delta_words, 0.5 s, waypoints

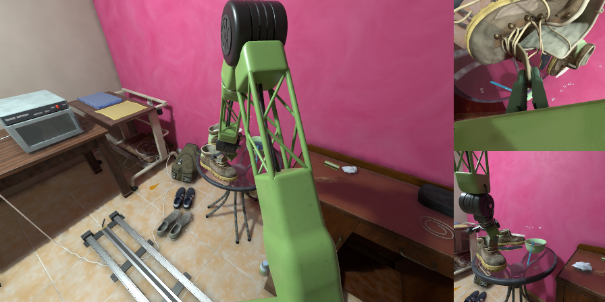R 0 640 822, -1 78 63, -68 -46 56, 10. Base. Camera 793, 0 59 80, 100 0 0

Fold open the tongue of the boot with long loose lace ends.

R right 8 down 2 near 6 tipaway 6 tipleft 7 close 10 B500500500
